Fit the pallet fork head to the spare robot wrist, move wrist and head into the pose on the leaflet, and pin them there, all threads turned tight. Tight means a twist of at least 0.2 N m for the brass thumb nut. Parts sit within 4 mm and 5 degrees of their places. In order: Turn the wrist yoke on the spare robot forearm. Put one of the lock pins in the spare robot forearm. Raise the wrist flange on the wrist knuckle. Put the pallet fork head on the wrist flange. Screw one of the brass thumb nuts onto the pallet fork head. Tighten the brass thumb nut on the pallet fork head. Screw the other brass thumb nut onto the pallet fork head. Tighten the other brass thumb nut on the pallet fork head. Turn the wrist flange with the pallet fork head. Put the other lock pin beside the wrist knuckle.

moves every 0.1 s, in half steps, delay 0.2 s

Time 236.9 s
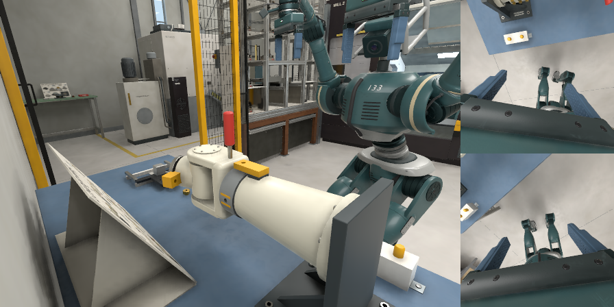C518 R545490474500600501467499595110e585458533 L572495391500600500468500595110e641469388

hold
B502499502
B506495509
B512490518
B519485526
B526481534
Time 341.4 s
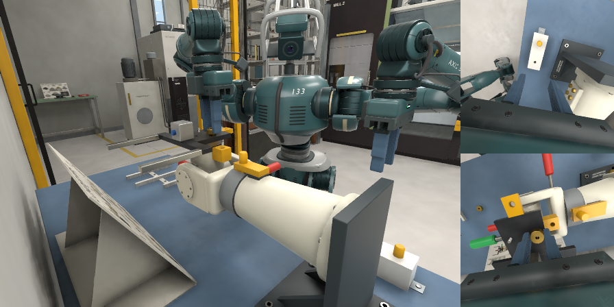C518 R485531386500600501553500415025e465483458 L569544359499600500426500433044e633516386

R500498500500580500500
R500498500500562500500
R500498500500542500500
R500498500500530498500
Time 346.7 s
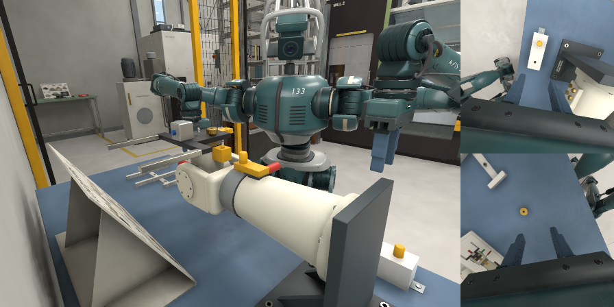C518 R461569447500600500591500540048e424509512 L569544359499600500426500433044e633516386

R465552503498462500500
R466552505500464502500
R471554504500464502500
R481556502500462500500
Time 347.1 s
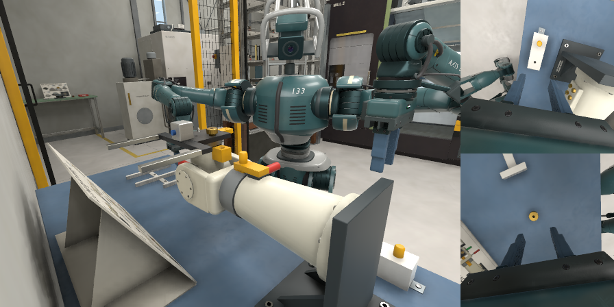C518 R454581447500600500577500564048e423515515 L569544359499600500426500433044e633516386

R490554500500466500500
R496542499500474500500
R500528500500484500500e499502494
R500512500500492500500
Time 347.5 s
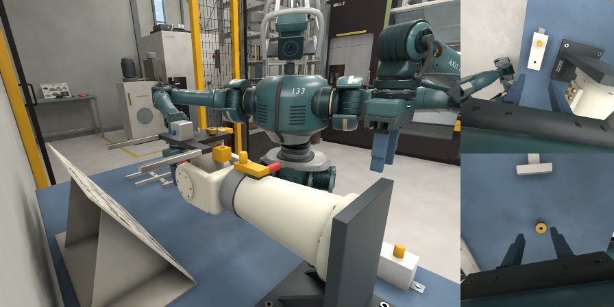C518 R450592448500600500558500581048e422519515 L569544359499600500426500433044e633516386

R500502500
hold
hold
R502500500
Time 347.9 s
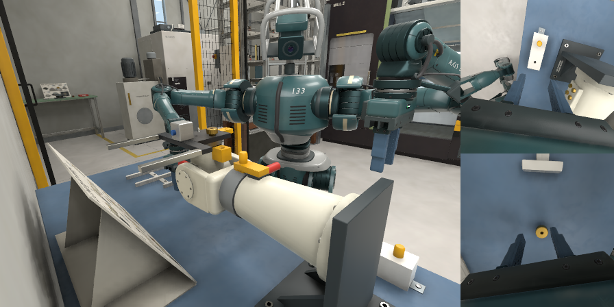C518 R450594448500600500553500585048e422518514 L569544359499600500426500433044e633516386

R506504501
R507506504498502500500
R509506504
R509506504
R507508504
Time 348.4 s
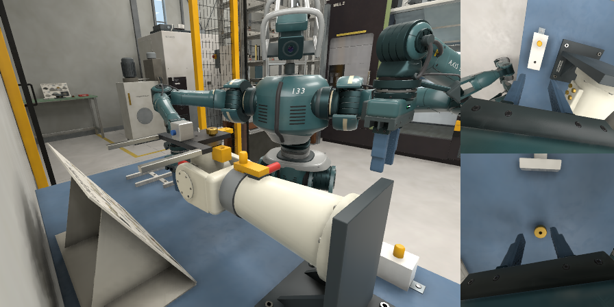C518 R451595448500600500554500584048e422519514 L569544358499600500426500433044e633516386

R504510501
R502512500
R500512500
R498512500
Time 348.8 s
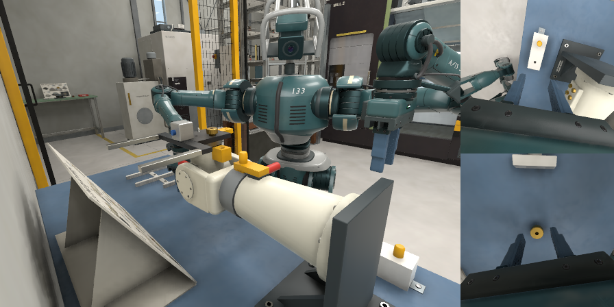C518 R453597449500600499554501584048e422519514 L569544359499600500426500433044e633516386

R498512500
R500512500
R500510500
hold
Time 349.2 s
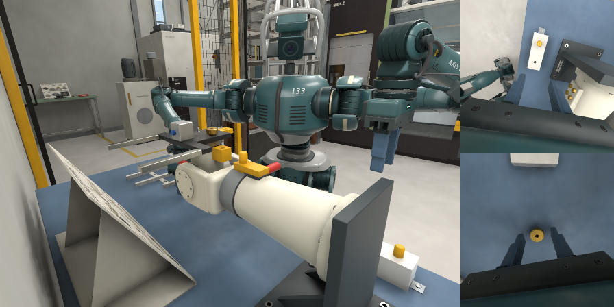C518 R452599449500600499554501584048e422520513 L569544359499600500426500433044e633516386

hold
R502500500500500500460
R502500500500500500460
R500500500500500500460
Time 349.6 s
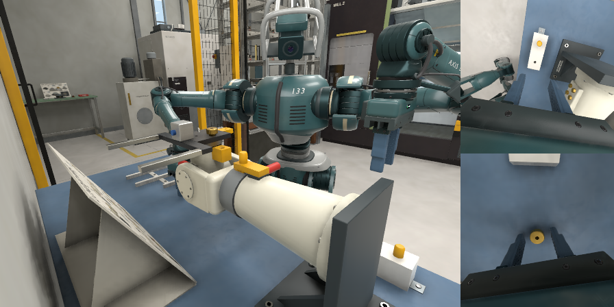C518 R452601449500600499554501584048e422521513 L569544359499600500426500433044e633516386

R500500500500500500463
hold
R500500500
hold
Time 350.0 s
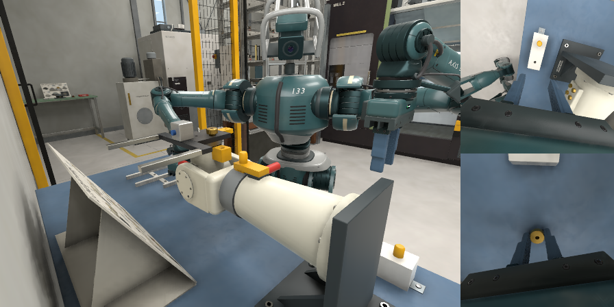C518 R453601449500600499554501584025e422521513 L569544359499600500426500433044e633516386

hold
R500486500
R500468498500498500500
R507446495500490500500
R514434491500480500500
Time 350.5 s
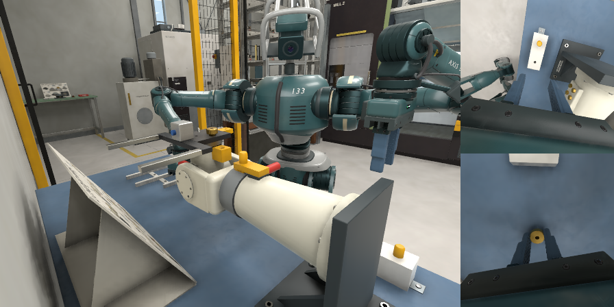C518 R453599449500600499554501584025e422520513 L569544359499600500426500433044e633516386

R521436486500470500500e505470485
R526442485502464500500
R528446483502462500500
R526446483500462500500
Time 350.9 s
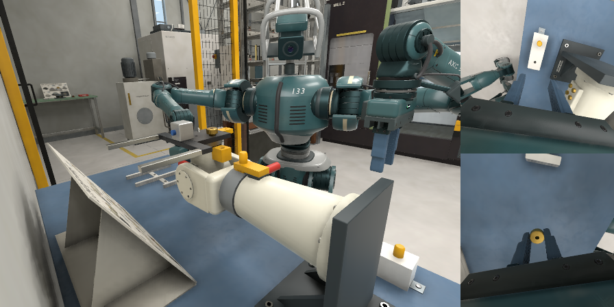C518 R457585446500600499536501593025e423514512 L569544359499600500426500433044e633516386

R526446483500462500500
R526446483500462500500
R526448483500462500500
R526446483500462500500
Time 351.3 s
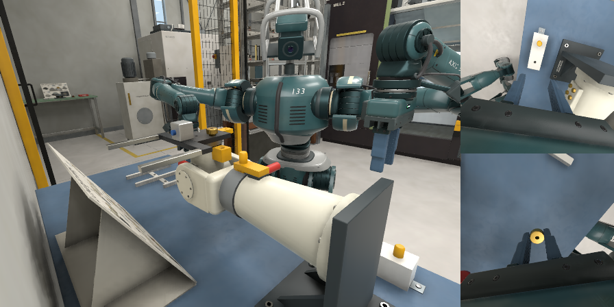C518 R461575443500600500512501599025e424511508 L569544359499600500426500433044e633516386

R528446485500462500500e511470478
R526446485500462500500e513468476
R526446483500462500500
R526448483500462500500
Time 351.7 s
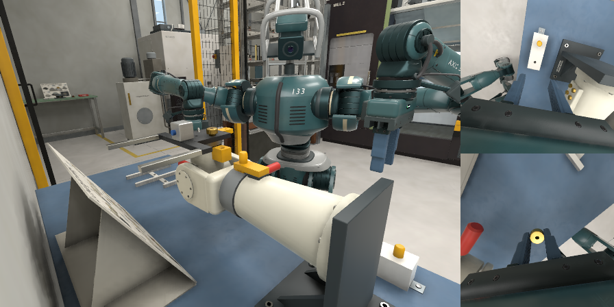C518 R468562439500600499481501598025e426504502 L569544359499600500426500433044e633516386

R524448481500462500500
R521448478500462500500
R515448475500462500500
R512450472500462500500
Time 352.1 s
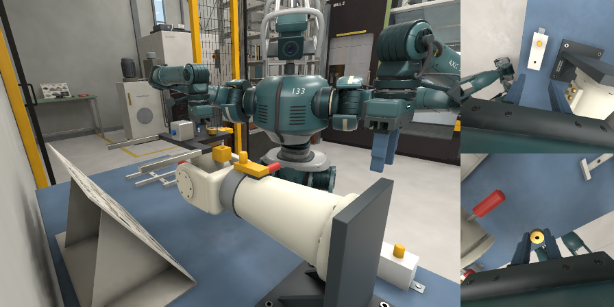C518 R473551435500600499454500589025e429499496 L569544359499600500426500433044e633516386

R507452469500462500500
R503454468500462500500e518480473
R500456463500462500500
R496456460500462500500
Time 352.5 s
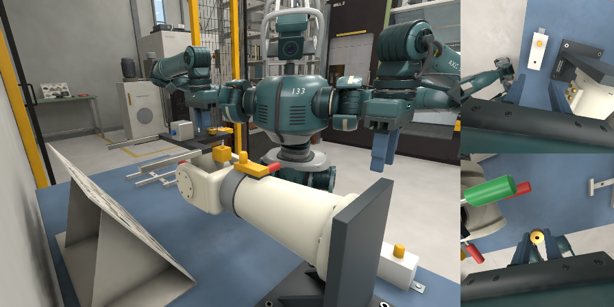C518 R474540429500600500431500573025e432495490 L569544359499600500426500433044e633516386

R494456458500462502500
R492456458498462502500
R492456458498462500500
R492456458500462500500
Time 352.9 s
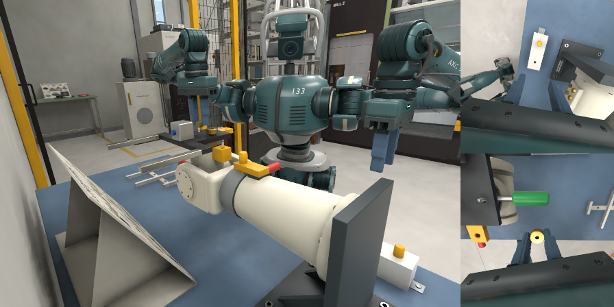C518 R473531420500600500414500551025e436493483 L569544359499600500426500433044e633516386

R494458458500462502500
R497460456500462502500e535474469
R499470455500462500500e538470473
R504482454498462500500
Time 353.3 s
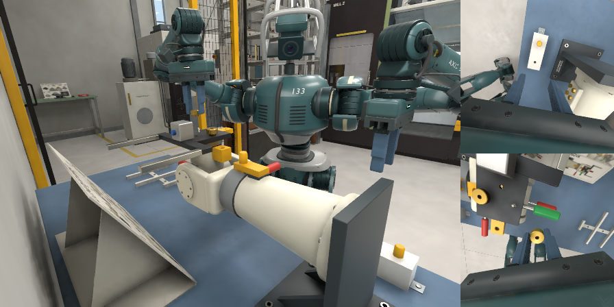C518 R472523412500600500404500528025e440491477 L569544358499600500426500433044e633516386

R510500451498462502500
R516512452500464502500
R516514461500472500500
R512510472498480500500
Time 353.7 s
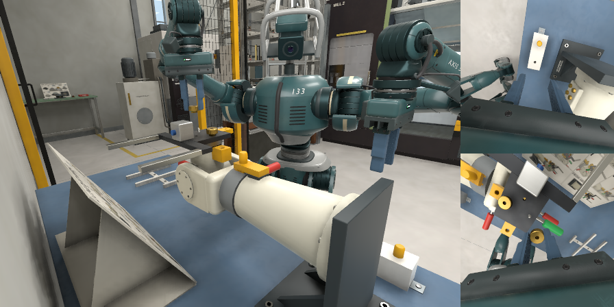C518 R474521401500600500400500497025e449489468 L569544359499600500426500433044e633516386

R507506487
R503502496
R500500500500500500500
hold
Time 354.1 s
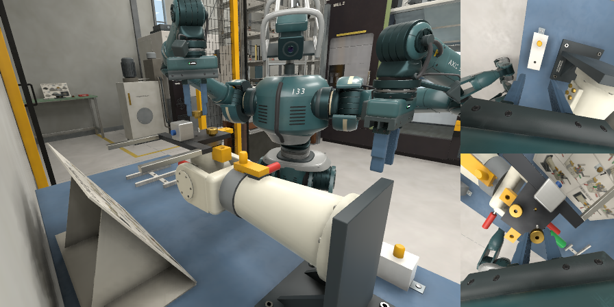C518 R475522397500600499401500488025e451490465 L569544359499600500426500433044e633516386

hold
R498504500502500500500
R498508498
R498512498502500500500
R500512500
R500512500
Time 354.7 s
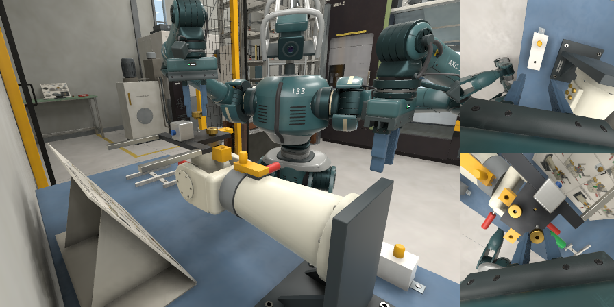C518 R475523397500600500401500488025e451490464 L569544359499600500426500433044e633516386

R500512500
R500512500
R500510500
R500510500
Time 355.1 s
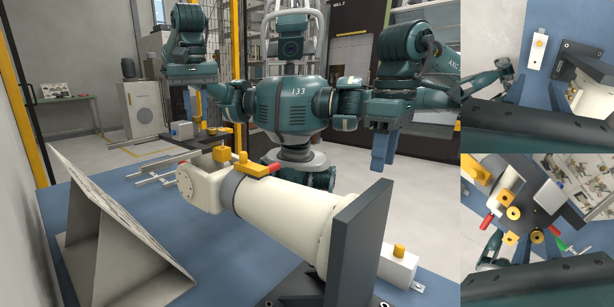C518 R475526397500600501401500488025e450492464 L569544359499600500426500433044e633516386

R500512500
R500512500
R500512500
R500512500
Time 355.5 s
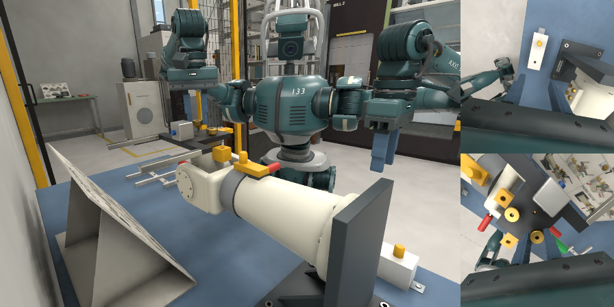C518 R475528397500600501401500488025e449493464 L569544359499600500426500433044e633516386

R500510500
hold
hold
R500500500
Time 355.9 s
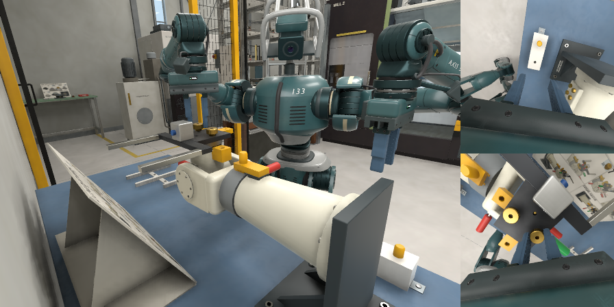C518 R475530397500600501401500488025e449493464 L569544359499600500426500433044e633516386

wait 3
R498502500500524500505
R498504500500552502500
R498504500500578502500
R498504500500596500500
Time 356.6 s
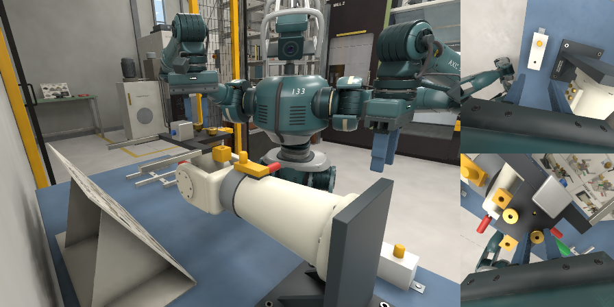C518 R475530397500600501400500494025e449493464 L569544359499600500426500433044e633516386

R498504498502606500500e507484506
R498504498502610500500
R498504498500610500500
R498504498500608502500
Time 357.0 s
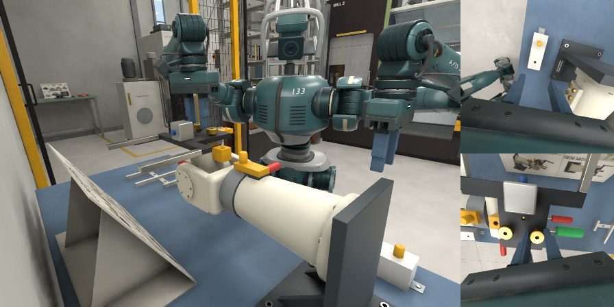C518 R475530397500600501417500556025e450491465 L569544359499600500426500433044e633516386

R498504498500608502500e509482508
R498504498500608500500
R498504498500610500500
R498504498500610500500e511480508
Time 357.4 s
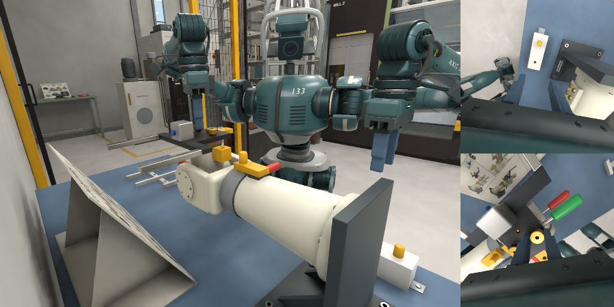C518 R475530397500600501481499598025e451488466 L569544359499600500426500433044e633516386

R498504498500608502500
R498502498500608502500
R498502498500608502500
R498502498500608502500e515478507
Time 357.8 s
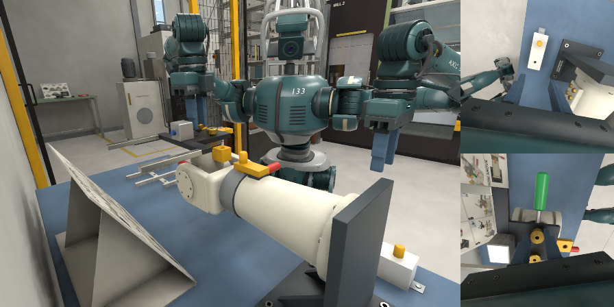C518 R475530397500600501557499582025e454484467 L569544359499600500426500433044e633516386

R498502498498608502500
R498502498498608502500
R498502498500608500500
R498502498500608500500e523478505
